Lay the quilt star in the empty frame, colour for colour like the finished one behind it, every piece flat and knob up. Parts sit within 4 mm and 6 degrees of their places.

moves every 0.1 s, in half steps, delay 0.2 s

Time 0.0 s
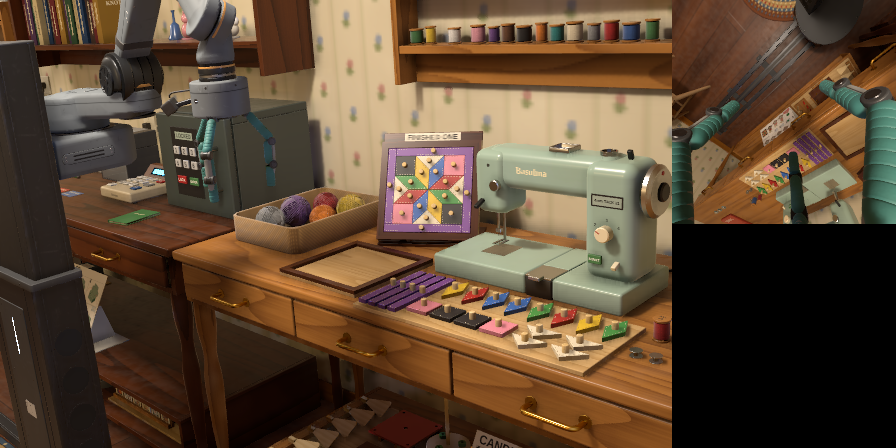C516 R447584603500600500430500572128e417474639

hold
B500498501
B500494503
B500487506
B500480510
B500473513
B499467516
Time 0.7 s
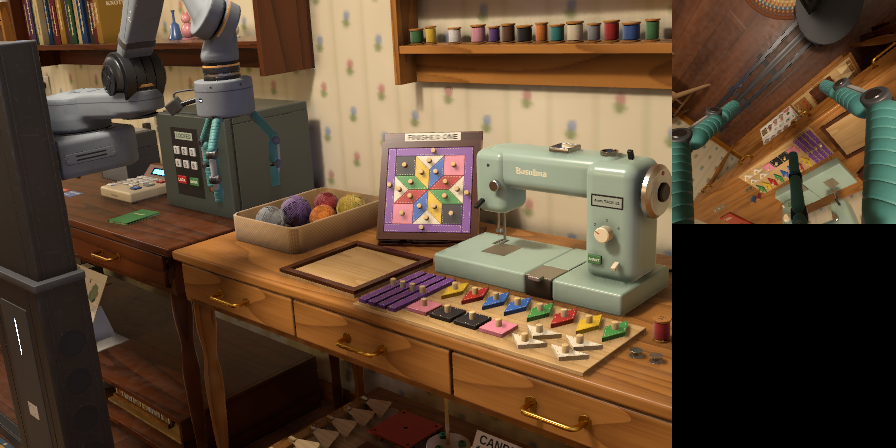C516 R452584601500600500429500571128e421474637

B498461519
B498456522
B498451525
B496446527
B494441529
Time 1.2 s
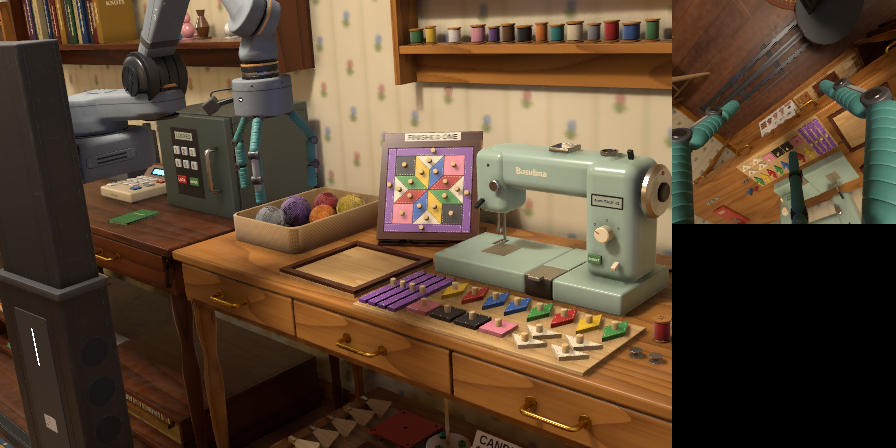C516 R472584593500600500424500565128e439474626

B493437530
B491435531
B488433533
B487431534
B485429535
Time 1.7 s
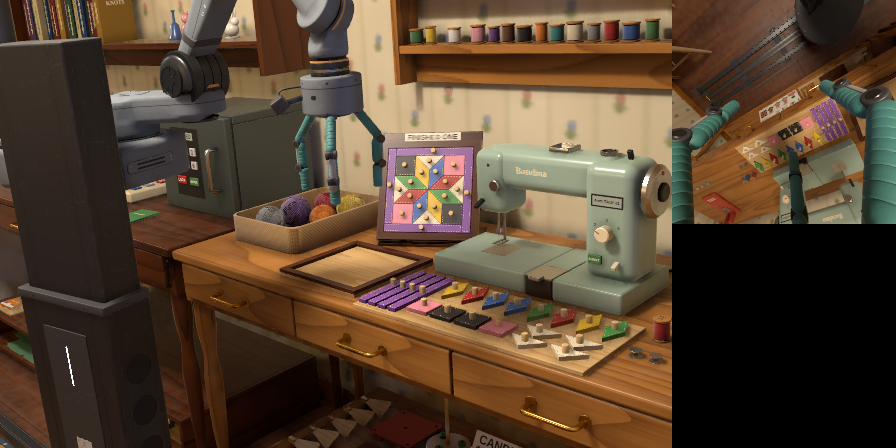C516 R502584581500600500417500556128e465474610

B483429535
B481429535
B479430535
B478433534
B477435533
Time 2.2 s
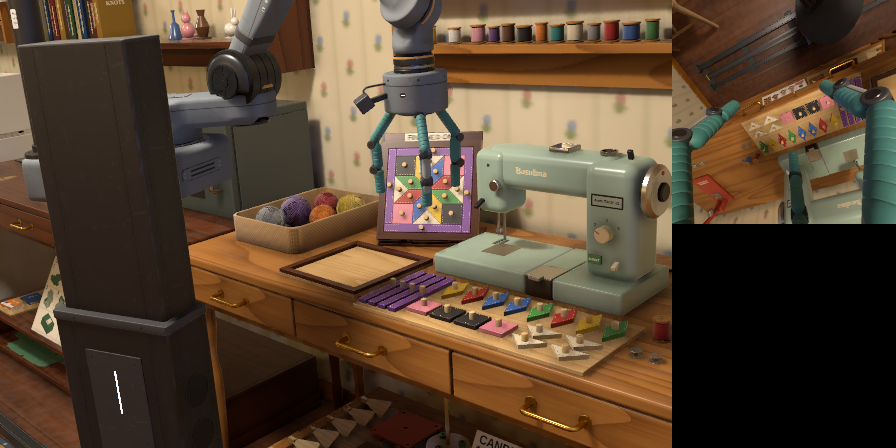C516 R534584568500600500410500544128e494474592

B476439531
B476443530
B477447529
B477451527
B478457524
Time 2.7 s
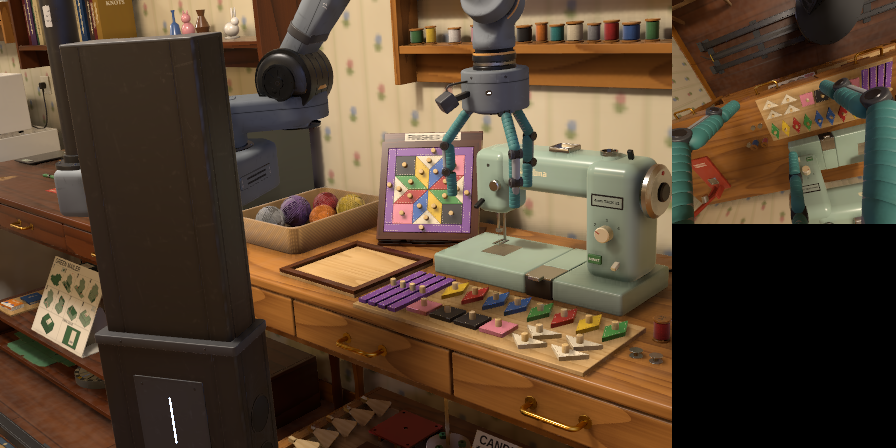C516 R561584556500600500406500534128e519474576

B480462521
B482467518
B484472515
B487478513
B491484510
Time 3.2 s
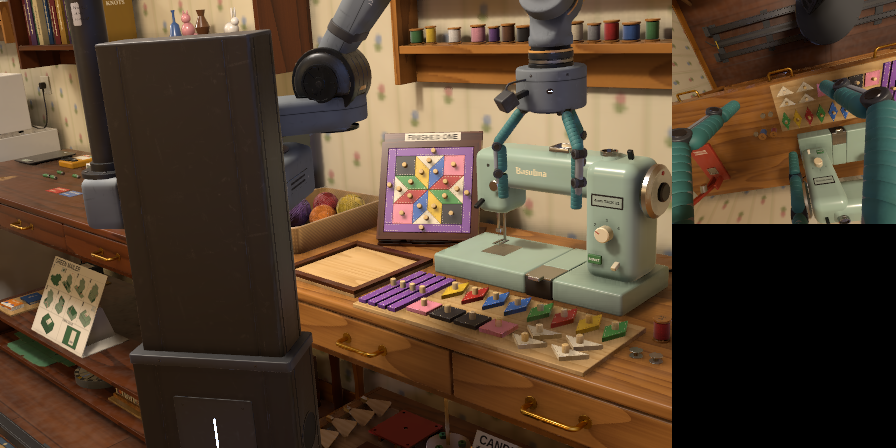C516 R578584549499600500404499526128e534475565

B494490506
B497495502
hold
hold
hold
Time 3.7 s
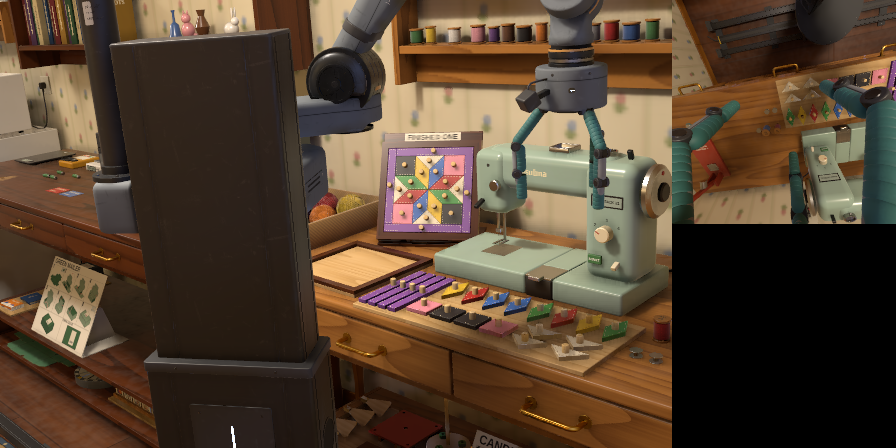C516 R582584548500600500403499524128e538475563

R500506500
R500518500e500518500
R500532500e498534501
R500544500e500544500
R502554499e506546498
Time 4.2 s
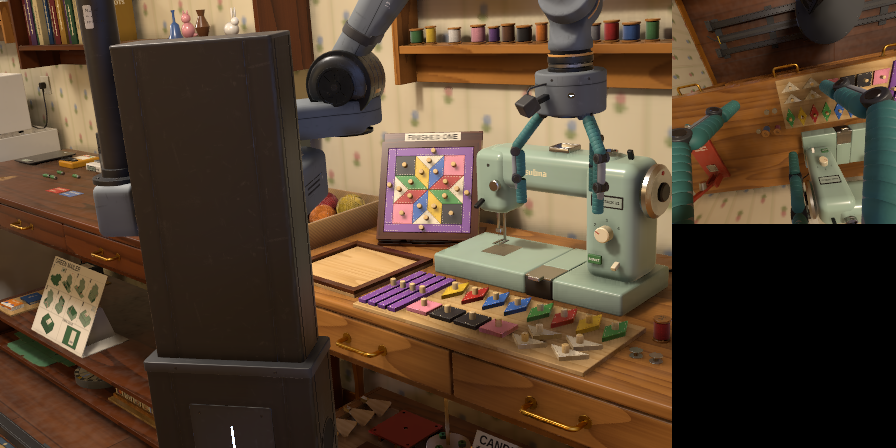C516 R582588548500600500403500524128e538478563

R500550500e504544499
R500542500e500542500
R500540500e498542501
R500544500e500544500
R500542500e500542500
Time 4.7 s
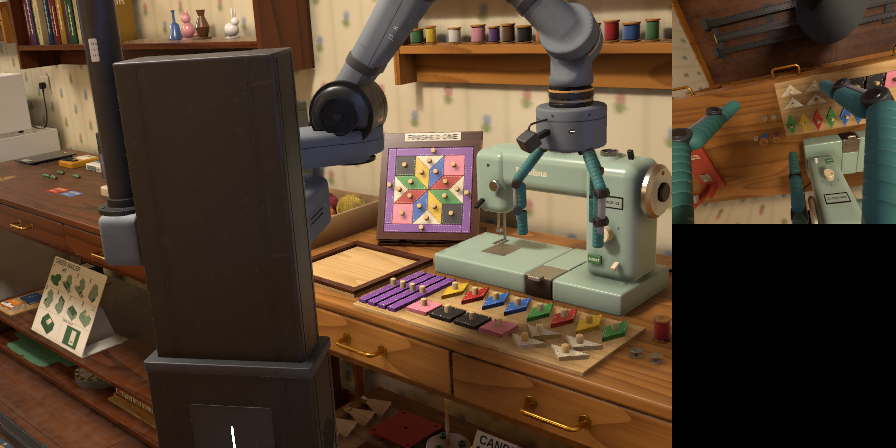C516 R582601548500600500403500524128e538490562

R500540500e500540500
R500538500e500540500
R500538500e500540500
R500534500e496538501
R500522500e494530502
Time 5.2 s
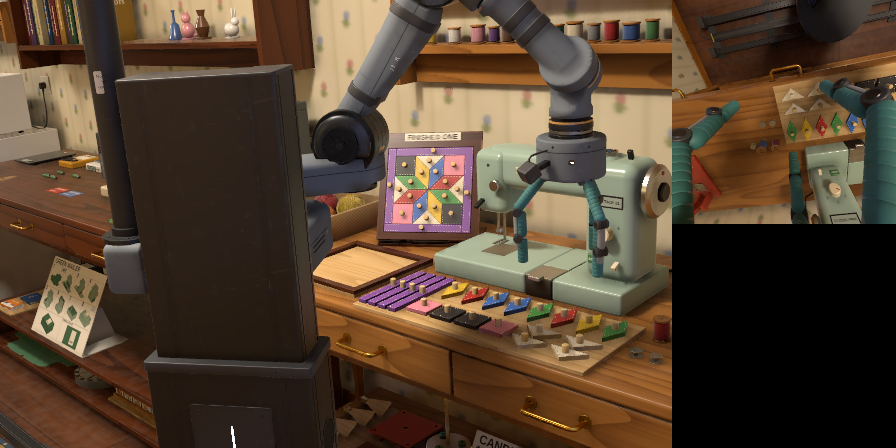C516 R582612548500600500403500524128e538501562

hold
hold
hold
hold
hold
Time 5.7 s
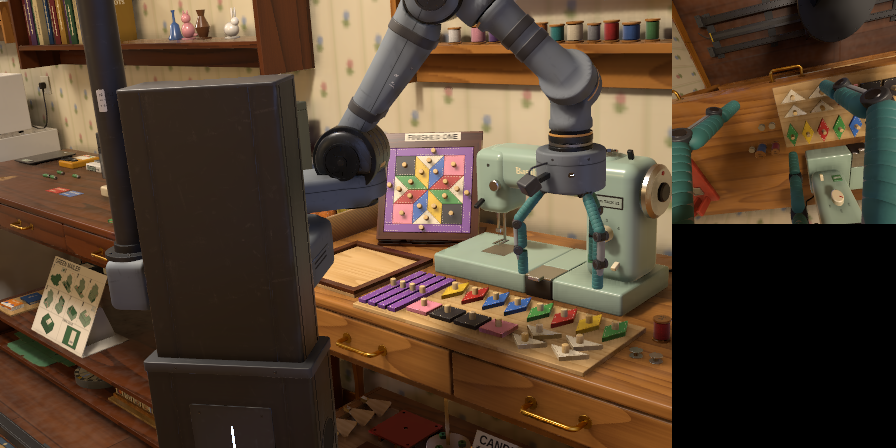C516 R582614548500600500403500524128e538505563

R493502512500502500460
R484506525500504500460
R474508544500506500460
R464512559500508500460
R453516574500508500460
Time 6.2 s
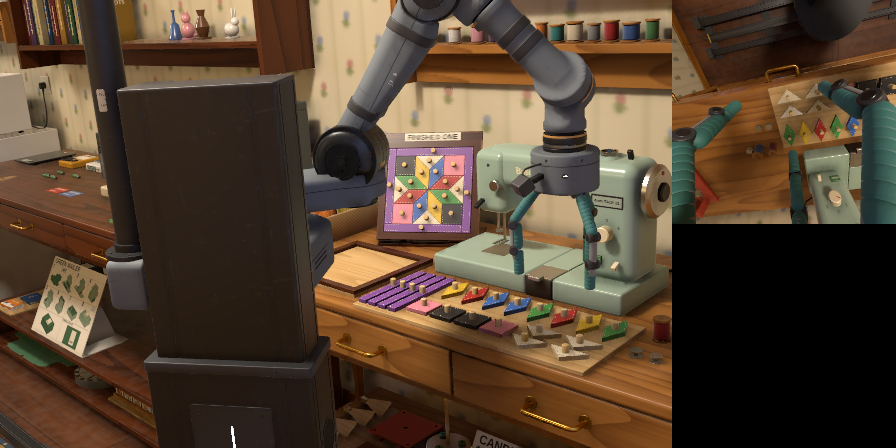C516 R579616553500600500404500527117e536504566

R447518584500508500460
R445518589500508500460
R443518589501508502460
R443518589501508502460
R443518589501508502460
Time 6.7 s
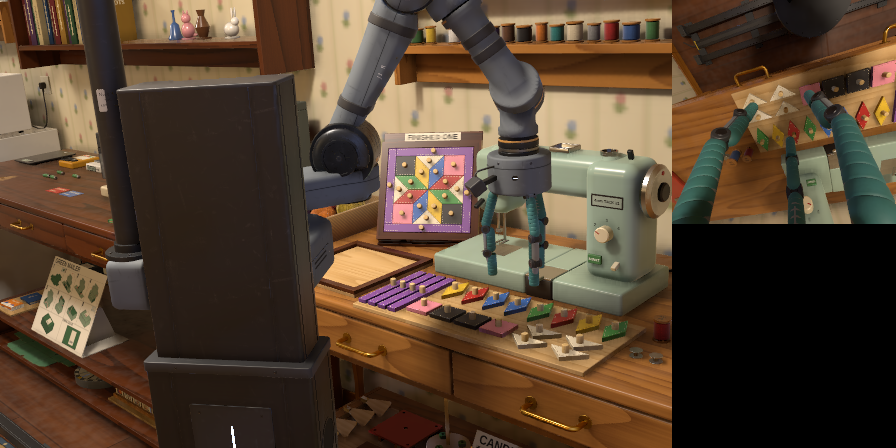C516 R565620575500600500406500535073e528500580

R443520589500508500460
R445518589500508500468e471502563
R445518589501508502500e467506571
R443518589501508502500e463510572
R443518589500506500500e458512571
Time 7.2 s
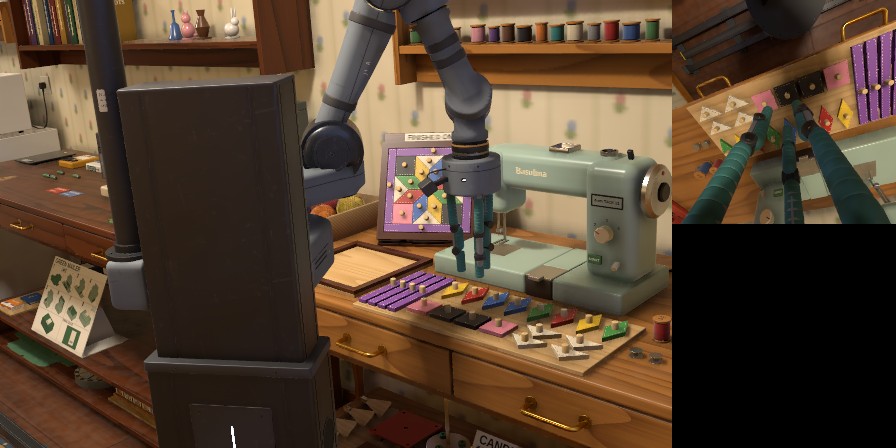C516 R549625599500600500409500542027e519500598

R442518587500506500500e456512567
R443518589502508499500e453516564
R445518589502508499500e450516561
R443518589500508500500e456516561
R445518589500508500500e462514560
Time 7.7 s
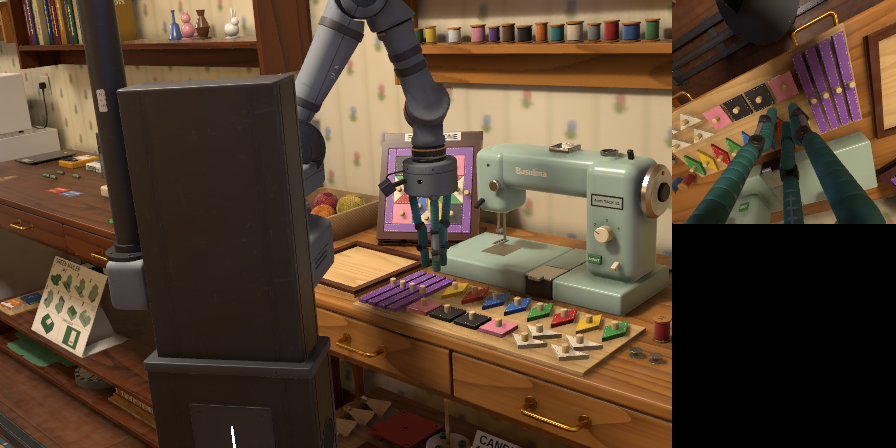C516 R533630623500600500413500549023e507504616

R450516579500508500500
R457514567502506499500
R468514552502506499500
R477516537502506501500
R487516522502504501500
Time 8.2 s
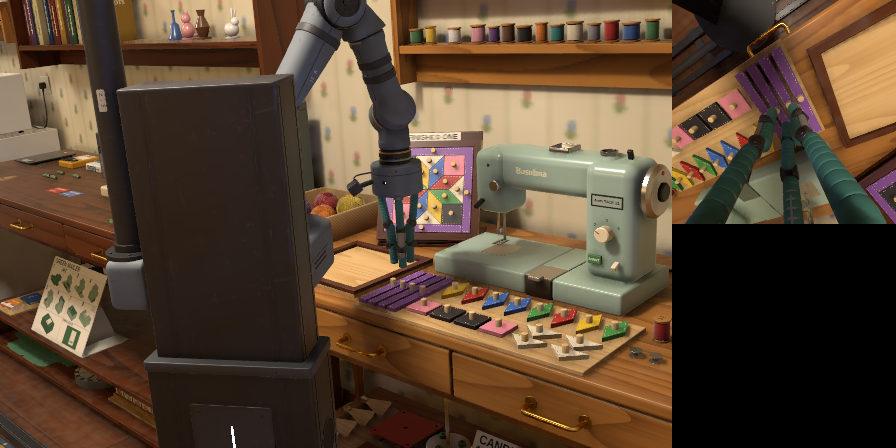C516 R521635642500600499416501555023e499508629

R493516512
R497510505
R500504500
hold
hold
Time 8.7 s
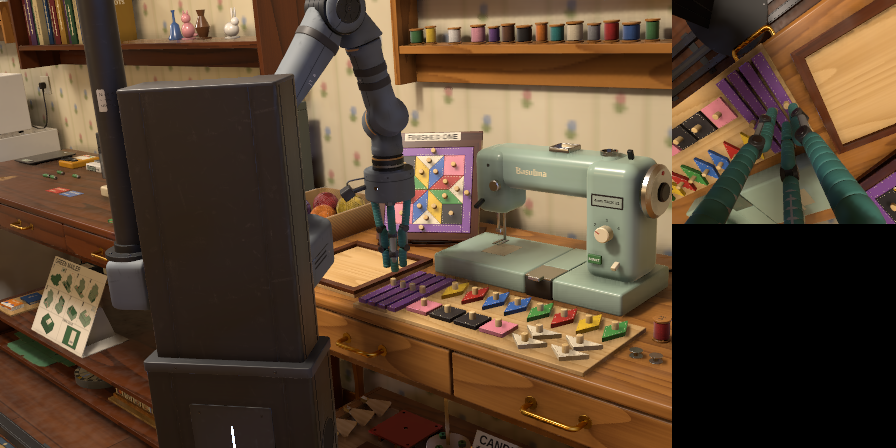C516 R519638645500600500417500556022e499510632

R500500500
hold
R498504501
R495516503
R492528508
R493532506
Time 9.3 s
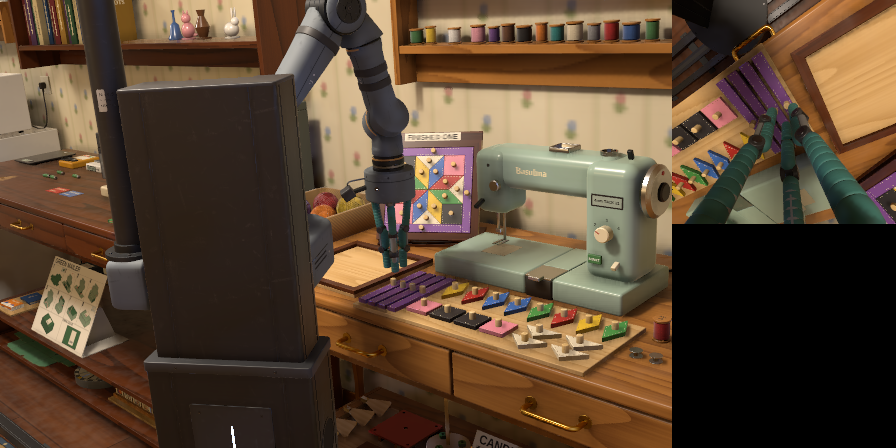C516 R519639645500600500417500556023e500511633

R497528503
R500520500
R500516500500500500485
R500510500
R501506502
